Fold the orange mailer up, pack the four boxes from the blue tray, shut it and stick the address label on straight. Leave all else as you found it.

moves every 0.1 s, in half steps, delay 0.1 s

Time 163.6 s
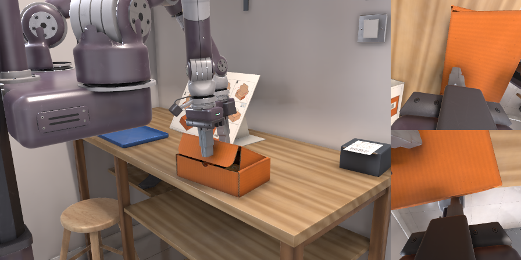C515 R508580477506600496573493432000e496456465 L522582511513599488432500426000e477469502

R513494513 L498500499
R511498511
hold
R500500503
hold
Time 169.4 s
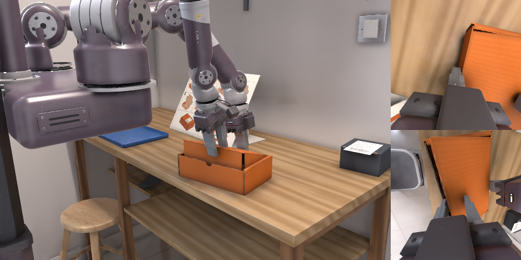C515 R516581490518596522561472574040e493461456 L536594515514598490437501423000e482489503

hold
hold
hold
R492510491499500502514
R487518485
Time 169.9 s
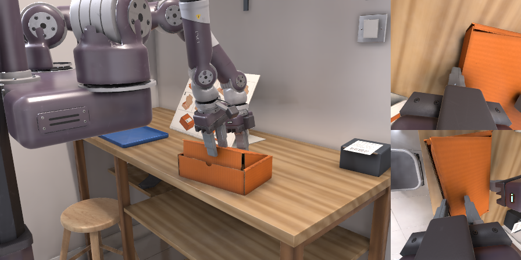C515 R516582489518596521561472574040e493461456 L536594515514598490437501423000e482489503

R488524486
R492524491
R495524493
R497524495
R497522495
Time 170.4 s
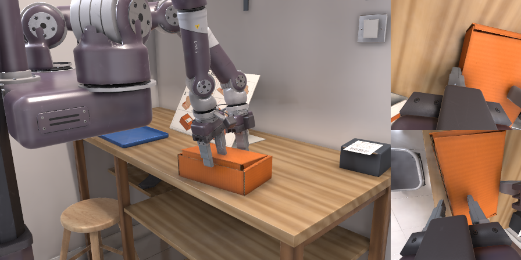C515 R514589487518596521561473575054e492468454 L537594515514598490437501423000e482489503

R497520498
R497512498
hold
hold
R501472496 L499478504
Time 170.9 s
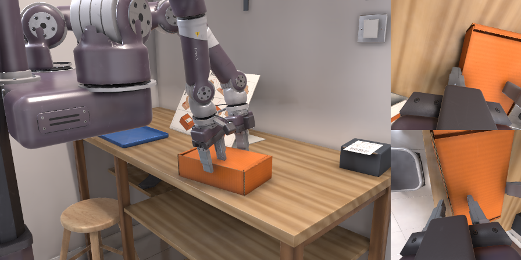C515 R514591487518596521561472575054e492470454 L537594515514598490437501423000e482489503

R504448495 L500462510
R504454498 L499468507
R500482497 L499488502
Re509494515 Le501506498
R501498498500500500482 L500498500500500500519
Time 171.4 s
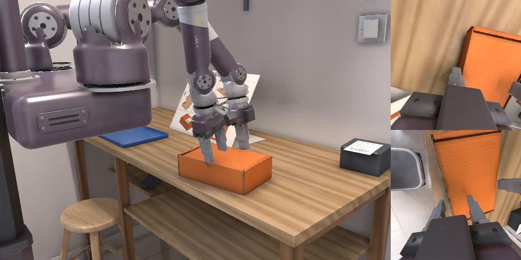C515 R514584486517596521561473575054e493463454 L537589516514598490437501423000e482485503

R519476492504500495500 L490474503502498501500
R547444486511502489500 L478440508502498504500
R578436475517502485500e521464440 L454426510505500507500
R601454468518502484500e540484440 L430432509508500509500
R618472473519502482500e551502451 L416448510509500512500
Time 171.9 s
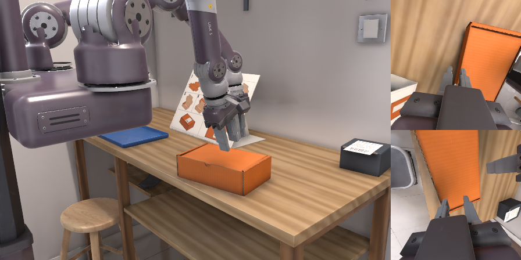C515 R529574482526592531558460571036e498457444 L528576518511599493437502422019e478469504

R628480483519504482500 L410460511507500513500
R631482498519504482500 L415464512509500512500
R629486510519504479500 L423470508507500511500
R627486516519504479500 L438474505505500509500
R626488520520504480500 L452480503504500508500
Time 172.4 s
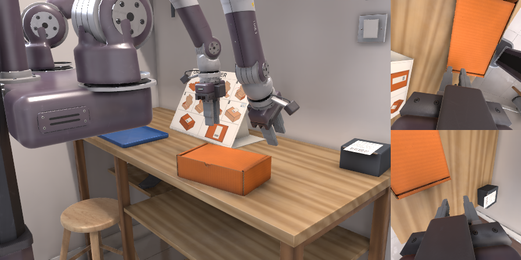C515 R561570483540580545552440561036e513462437 L509568521503600500437501422019e471454504

R627490523520504480500 L470488502
R627490526520504480500
R624488523520504480500
R620488523519504482500
R608488521516504482500 L496498499
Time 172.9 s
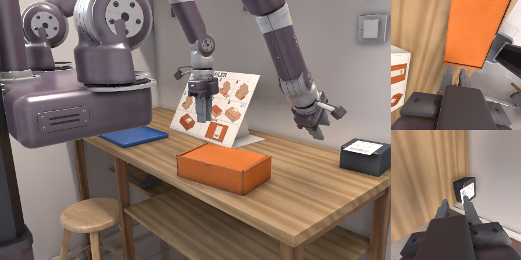C515 R594568489552564556544424547036e526476436 L506567521501600501437501422019e470452504

R595490518513502487500
R576492514507502491500
R557494509
R535494504502502497500
hold
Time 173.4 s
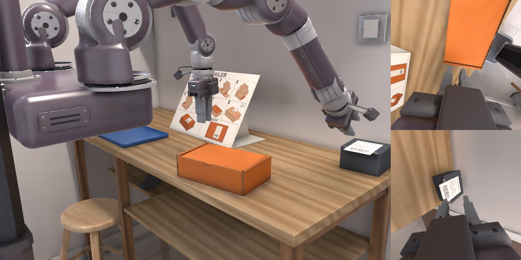C515 R611567493556558560539419543036e533485436 L505567521500600501437501422019e470452504

hold
R497498500
hold
R497506500e502512501 L498506499e502510501
R497518500e502524501 L498520499e502524501
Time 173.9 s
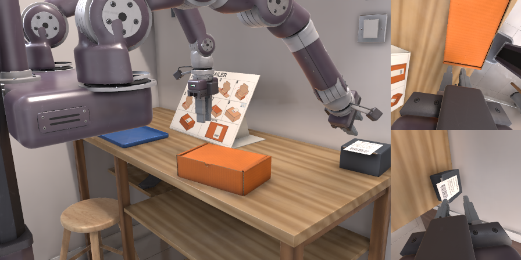C515 R613567493556557560539418542036e534487435 L505567521500600501437501422019e470452504

R497534500e502540501 L497536500e502540501
R497542500e502548501 L497544500e502548501
R497542500e500548500 L497542500e500546500
R496532499e500538500 L498530499e498538499
R496514499 L498514499
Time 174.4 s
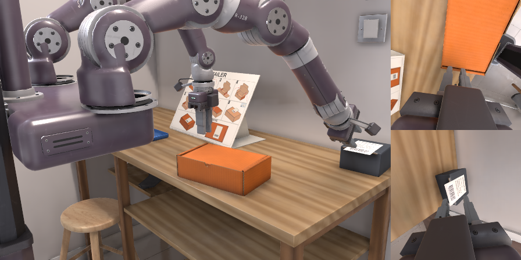C515 R613578493556557560539418542036e534497436 L505578521500600501437501422019e470463504

hold
hold
L497500500
hold
R500500500
R508508506
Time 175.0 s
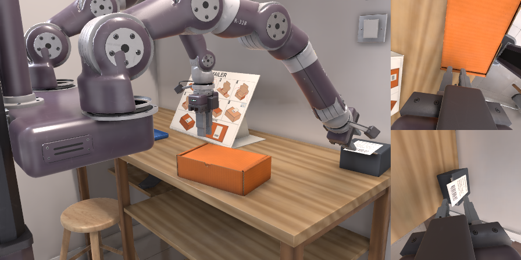C515 R612578493556557560539418542036e534498436 L505578521500600501437501422019e470463504

R516520515
R521528522
R523528526
R521522522
R515514517501500498464
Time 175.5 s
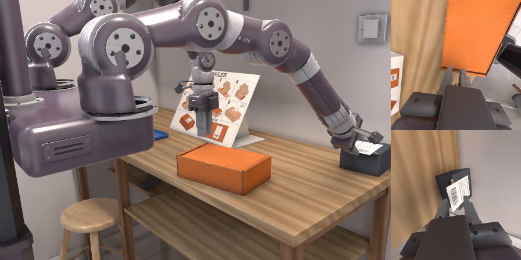C515 R617584497556558560539418542036e536508438 L505578521500600501437501422019e470463503

R507506508
hold
hold
hold
hold
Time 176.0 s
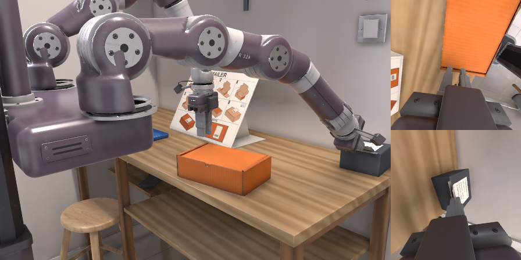C515 R620585500556556561538417541000e536513438 L505578521500600501437501422019e470463504

R494508498
R494488495
R491464493
R489436491
R486428489
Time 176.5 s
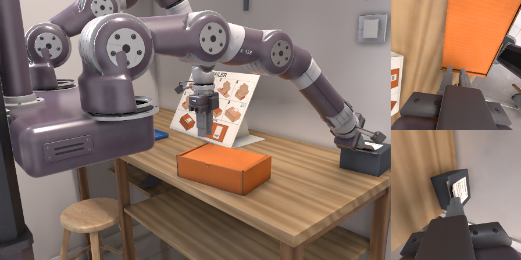C515 R620582500556557560539418541000e536509438 L506578521500600500437500422019e470464504

R486420492
R483428492499500502500
R461454495
R428482497499498502500
R398498497499496502500
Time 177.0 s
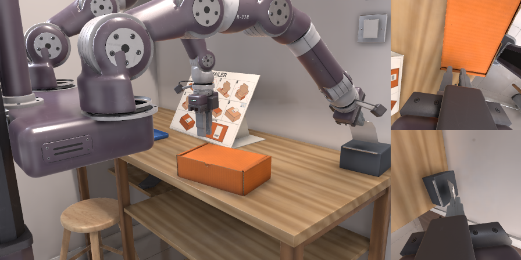C515 R616565498556557560539418542000e534490437 L505578521500600500437501422019e470463503

R380500495
R374500493499496502500
R374502495
R376502497499496502500
R376502497500496500500
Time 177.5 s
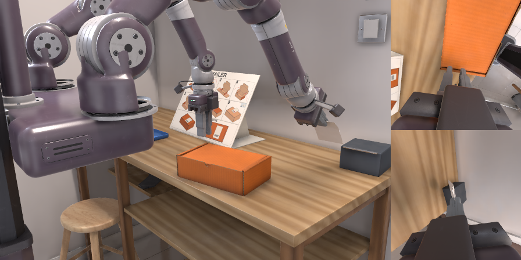C515 R588565496555557561538418543000e520477437 L505578521500600500437500422019e470463504

R376502497500494500500
R374502495e449470516 Le500502503
R374502495499496502500
R377502495499496502500
R377502495500496500500
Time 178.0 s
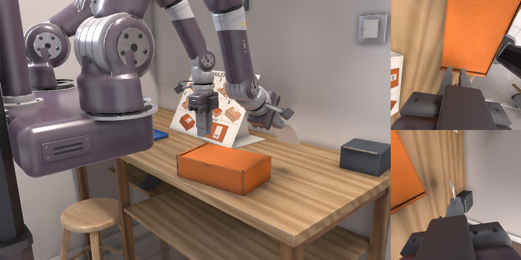C515 R556565495553557562537418544000e505468440 L505578521500600500437500422019e470463504

R382502494500496500500
R395502494500496500500
R408500494
R427500496
R447500496500498500500
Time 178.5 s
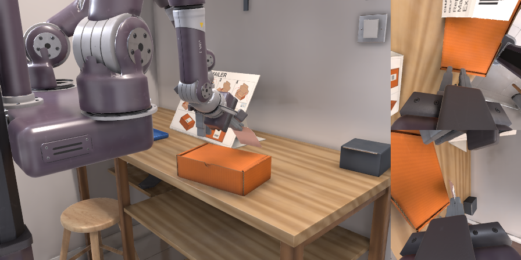C515 R528566494552557563536418545000e490465444 L505578521500600500437500422019e470464504

R468500498
hold
hold
hold
R502512501
